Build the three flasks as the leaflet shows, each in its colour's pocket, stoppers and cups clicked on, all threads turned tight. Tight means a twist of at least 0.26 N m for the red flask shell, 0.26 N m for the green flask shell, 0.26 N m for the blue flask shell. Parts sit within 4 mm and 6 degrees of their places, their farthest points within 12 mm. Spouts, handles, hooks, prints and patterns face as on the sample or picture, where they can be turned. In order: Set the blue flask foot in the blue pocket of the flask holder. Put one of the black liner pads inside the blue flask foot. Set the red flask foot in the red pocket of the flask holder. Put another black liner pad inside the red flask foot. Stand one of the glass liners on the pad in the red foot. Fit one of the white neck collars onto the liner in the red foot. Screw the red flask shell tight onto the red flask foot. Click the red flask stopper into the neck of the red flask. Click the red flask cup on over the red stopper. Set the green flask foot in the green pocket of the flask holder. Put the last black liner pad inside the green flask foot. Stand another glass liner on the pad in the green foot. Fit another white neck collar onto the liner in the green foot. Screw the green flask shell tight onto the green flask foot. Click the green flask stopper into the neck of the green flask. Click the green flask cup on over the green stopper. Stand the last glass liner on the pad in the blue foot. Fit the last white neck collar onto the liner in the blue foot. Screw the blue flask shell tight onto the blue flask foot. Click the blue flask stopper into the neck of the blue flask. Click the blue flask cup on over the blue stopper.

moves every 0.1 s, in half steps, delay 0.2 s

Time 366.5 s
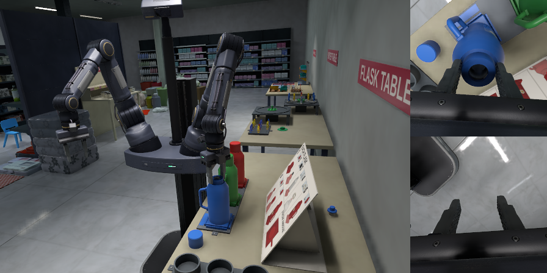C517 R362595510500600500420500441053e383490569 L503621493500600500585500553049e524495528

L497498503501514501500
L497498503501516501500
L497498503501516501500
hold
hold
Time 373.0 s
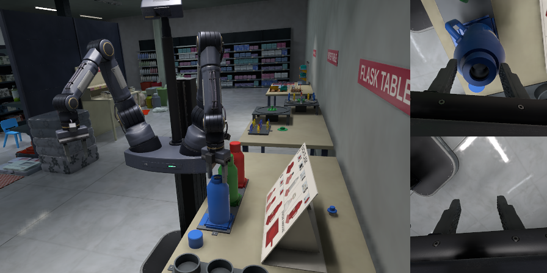C517 R362595510500600500420500441053e383490569 L503620493500600500565500424062e505491527

L500500503501608501500
L500498500500608500500
L499498501500608500500
L500498503500610500500
L500500503500608500500
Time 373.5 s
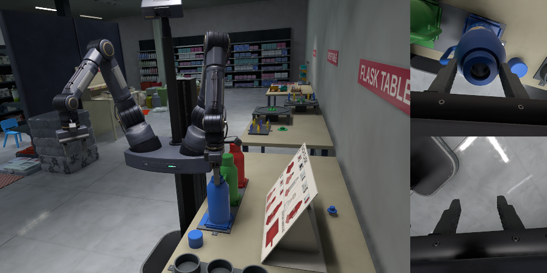C517 R362595510500600500420500441053e383490569 L503620493501600500470500405062e512492528

L501500501501608501500
L501498501501610501500
L499498501500608500500
L499500501500610500500
L500500503500608500500
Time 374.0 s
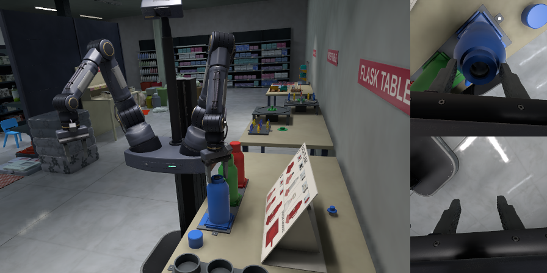C517 R362595510500600500420500441053e383490569 L503620493501600500403500477062e516493529

L501498501501610501500
L500498503501610501500
L499500501499608501500
L500500503499610501500
L500498503500608500500
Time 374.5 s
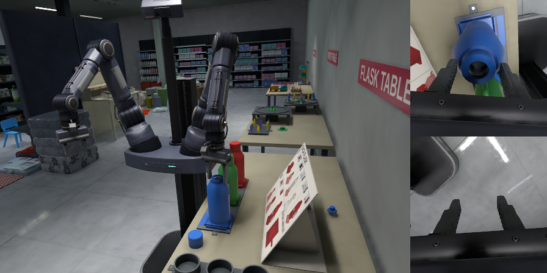C517 R362595510500600500420500441053e383490569 L503620493500600500430500572062e520494529

L500498500500610500500
L500498500500610500500
L500500503500608500500
L500500503500610500500
L500498503500608500500
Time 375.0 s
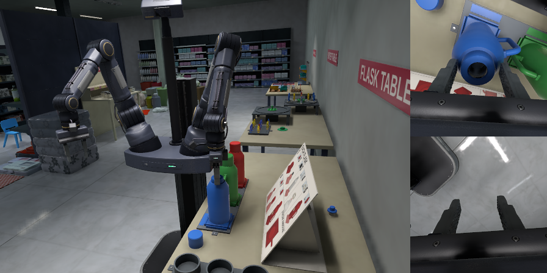C517 R362595510500600500420500441053e383490569 L503620493499600500526500597062e522494529

L500498503500610500500
L500498503500608500500
L500500503501604501500
L501500501500588503500
L500498500499554501500
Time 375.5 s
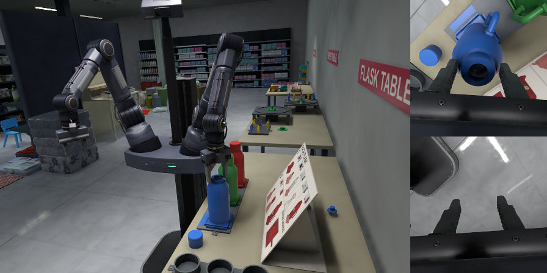C517 R362595510500600500420500441053e383490569 L503620493500600501596500528062e524495529

hold
L500498503500502500500
hold
L501500501500500500500
L500500503500500500481
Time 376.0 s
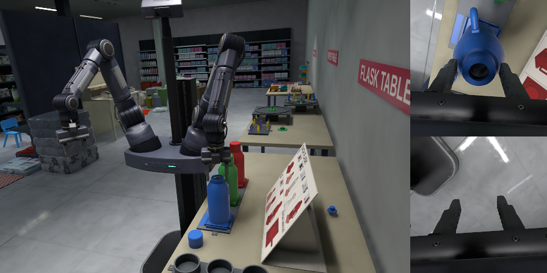C517 R362595510500600500420500441053e383490569 L503620493500600501600500495062e525495529

hold
hold
hold
hold
hold
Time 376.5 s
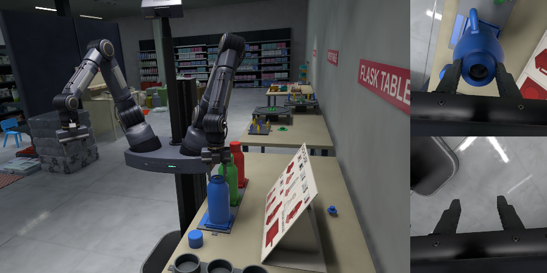C517 R362595510500600500420500441053e383490569 L503620493499600501600501495048e525495529

L500498500499500499491
hold
hold
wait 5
L503498500499466499500
L503498500499430499500
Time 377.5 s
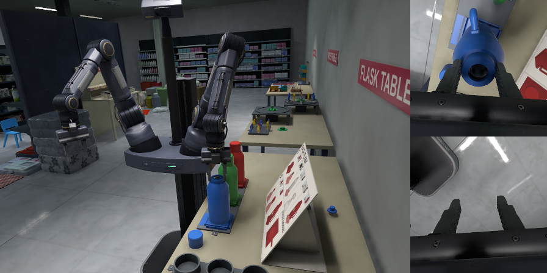C517 R362595510500600500420500441053e383490569 L503620493500600501600500495048e525495529

L501498501499408499500
L501498501499396499500
L501498501500390497500
L501498501500388497500
L503498503500392497500
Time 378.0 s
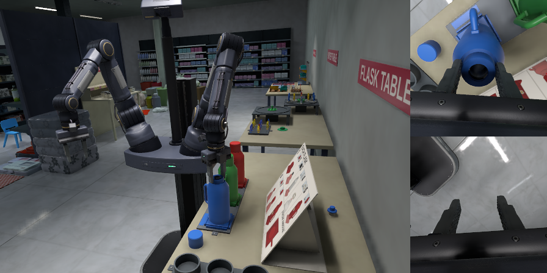C517 R362595510500600500420500441053e383490569 L503620493499600500569501572048e523495529

L503496503500390497500
L503498503503390497500
L503498503503390497500
L504498504503390497500
L503498506503392497500
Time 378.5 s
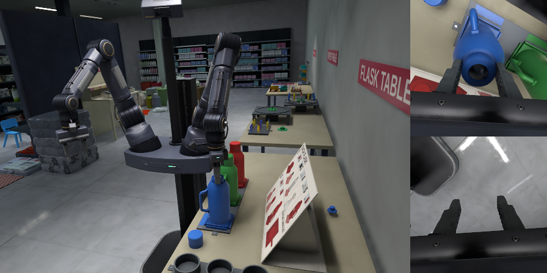C517 R362595510500600500420500441053e383490569 L503619492499600499473501596048e521494529

L503498506503390497500
L503498506504390499500
L501498504504390499500
L500498506504390499500
L500498506503390500500
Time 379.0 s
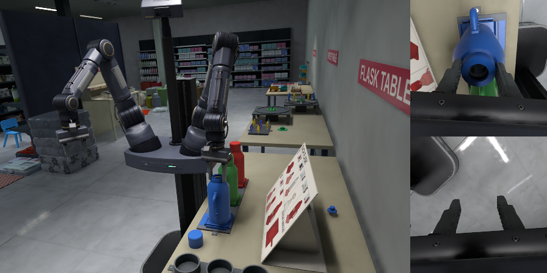C517 R362595510500600500420500441053e383490569 L503619492500600498404500527048e518493530

L499498507503388500500
L499498507503390500500
L499498507501392501500
L499498504503392503500
L499498504503392503500
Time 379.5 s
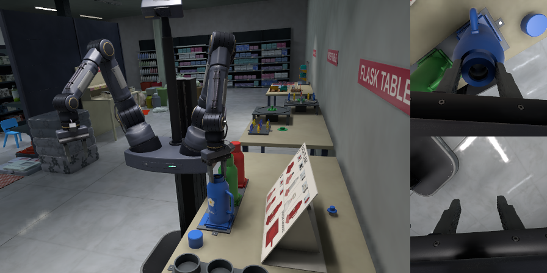C517 R362595510500600500420500441053e383490569 L504619492501600499428500431048e515492529

L499498504501390501500
L499496504500390500500
L499496504500390500500
L499498501500392500500
L499498501500402500500
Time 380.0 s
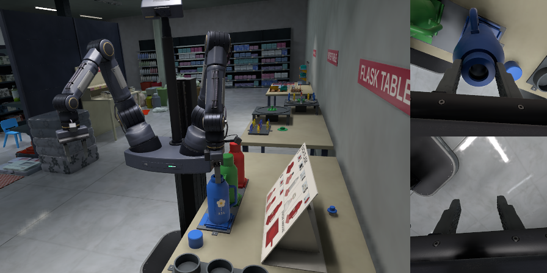C517 R362595510500600500420500441053e383490569 L504619493501600500522500402048e510491529

L499496501500418500500
L499498501497452500500
L500498500497484500500
L501498501
hold
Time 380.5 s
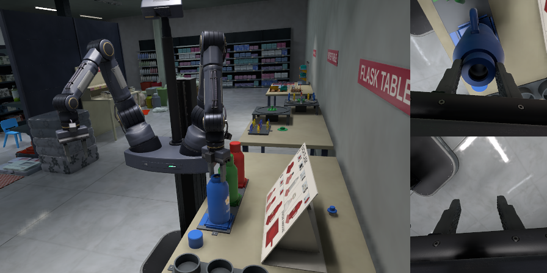C517 R362595510500600500420500441053e383490569 L503619493500600501573500431048e506491528

L500498500500500500514
hold
L500498503
hold
L500498503
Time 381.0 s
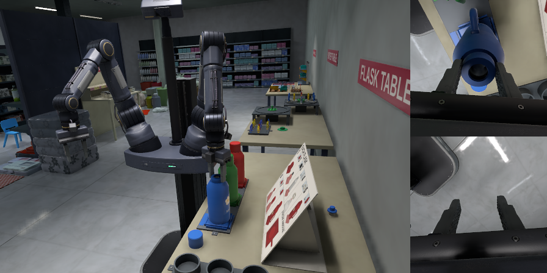C517 R362595510500600500420500441053e383490569 L503619493500600501573501431058e506491528

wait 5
L500500503
hold
hold
hold
L500498503500534500500
L500498503500570500500
L501498501500594500500
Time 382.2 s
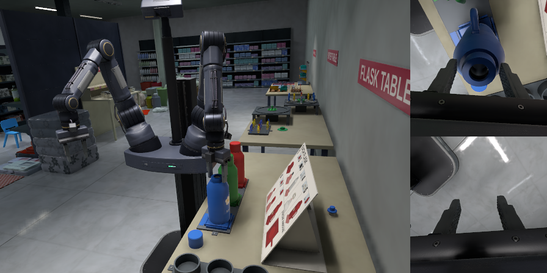C517 R362595510500600500420500441053e383490569 L503619493500600501571500429062e507491528

L501500501500604500500
L500500503501608501500
L500498503501608501500
L501498501499610501500
L499500501499608501500
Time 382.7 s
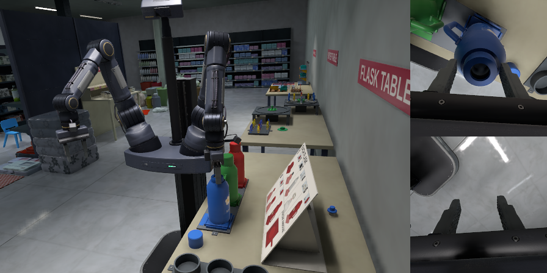C517 R362595510500600500420500441053e383490569 L503619493501600501486501401062e513492529

L499500501500610500500
L501498501500608500500
L501498501500608500500
L500498503500610500500
L499500501501610501500
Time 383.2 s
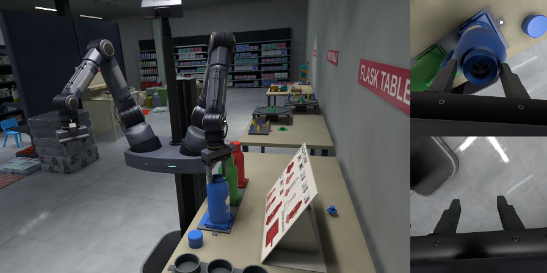C517 R362595510500600500420500441053e383490569 L504619493500600499408500461062e517492530

L499500501500608500500
L500498503500608500500
L500498503500610500500
L501498501500610500500
L500498500500608500500
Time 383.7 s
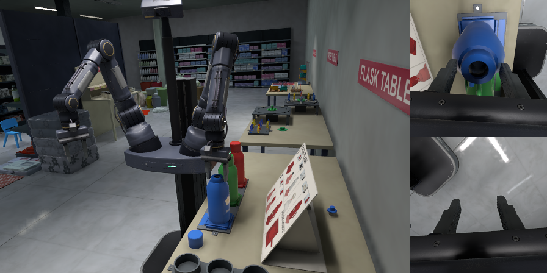C517 R362595510500600500420500441053e383490569 L503619493500600500420500560062e520493530

L500500500500610500500
L500500503500610500500
L500498503500608500500
L500498503500608500500
L501498501500608500500
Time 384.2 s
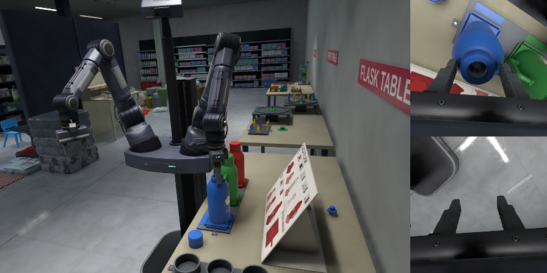C517 R362595510500600500420500441053e383490569 L503619493500600500511500599062e522494530

L500500503500610500500
L500500503501608501500
L500498503501606501500
L500498500499598501500
L499498501499582501500
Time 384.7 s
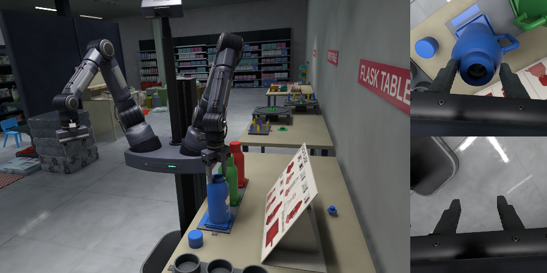C517 R362595510500600500420500441053e383490569 L503619493500600501590500543062e524495530

L500500503500548500500
hold
hold
hold
L499498501500500500481
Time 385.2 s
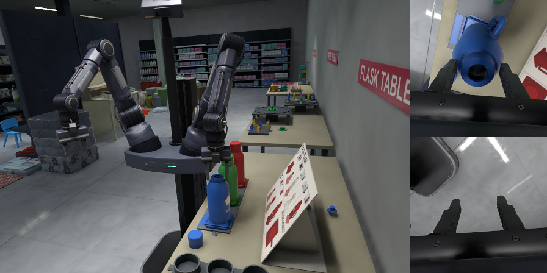C517 R362595510500600500420500441053e383490569 L503619493500600501600500495062e525495530

hold
hold
hold
hold
hold
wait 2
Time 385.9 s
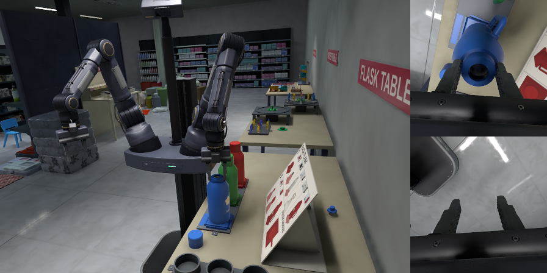C517 R362595510500600500420500441053e383490569 L503619493500600501600500495049e524495530

L501498501499500501490
hold
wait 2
L500498503500466500500
L499498501499430499500
L500498503499408499500
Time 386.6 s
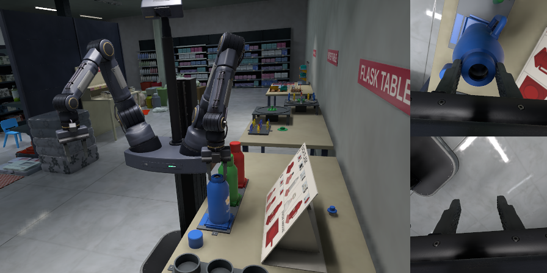C517 R362595510500600500420500441053e383490569 L503619493500600501600500504049e524495530

L501498501499398499500
L501498501499390499500
L503498500499388499500
L504498501499392499500
L503498503500392497500
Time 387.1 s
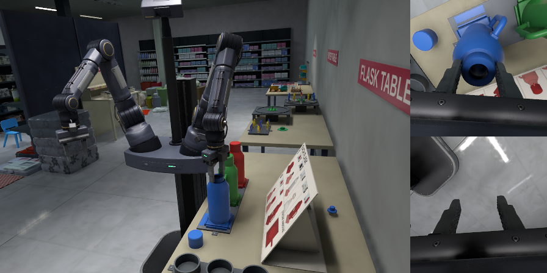C517 R362595510500600500420500441053e383490569 L503619493499600500554500584049e523494530

L503498503500390497500
L503498503500390497500
L503498503501392499500
L503498503503390497500
L503498503503390497500
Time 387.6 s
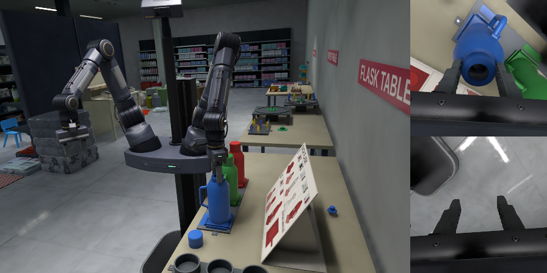C517 R362595510500600500420500441053e383490569 L503618492499600499455500589049e521493531

L503498506503392497500
L503498506501390499500
L501498504501392499500
L501498504501388499500
L501500504501390499500
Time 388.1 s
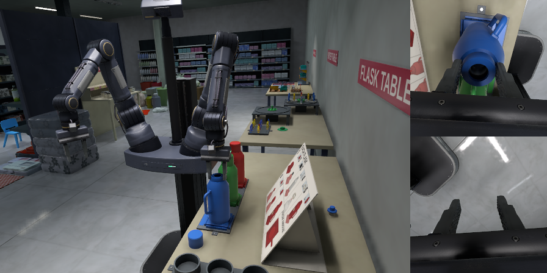C517 R362595510500600500420500441053e383490569 L503618492499600499400499508049e519493531

L501500504501392499500
L500498503503390500500
L499498504503388500500
L499498504501392499500
L500498506501390499500
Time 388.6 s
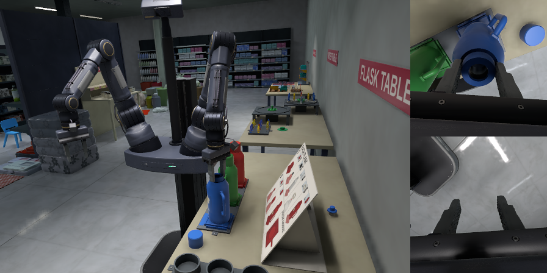C517 R362595510500600500420500441053e383490569 L504618492500600499443499418049e516492531

L501498504503390500500
L500498503503388500500
L500498503501390499500
L500496503501404499500
L500496503501418499500
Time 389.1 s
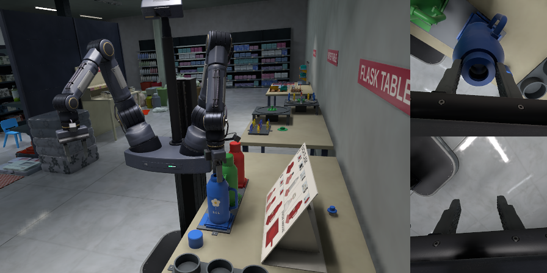C517 R362595510500600500420500441053e383490569 L503618493500600500541500409049e512491530

L500496503501452499500
hold
hold
hold
L500498503500500500513
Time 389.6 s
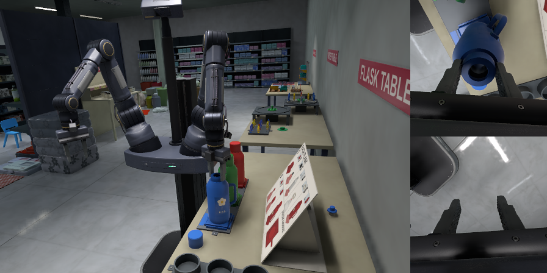C517 R362595510500600500420500441053e383490569 L503618493500600500572500431049e510491530

L500500503
hold
hold
hold
hold
hold
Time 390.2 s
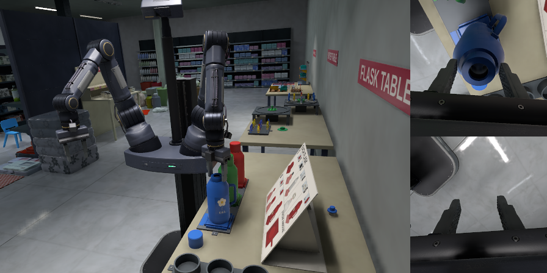C517 R362595510500600500420500441053e383490569 L503618493500600500572500431062e509491530

L501498501500528500500
L501498501500558500500
L499500501500582500500
L499500501500600500500
L500498503501608501500
L501498501501606501500
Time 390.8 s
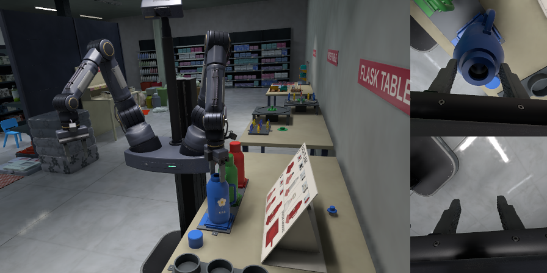C517 R362595510500600500420500441053e383490569 L503618493500600500532500405062e512491530

L501498501500592500500
L500500503500572500500
L500500503500540500500
L499498501500512500500
L500498503500502500500
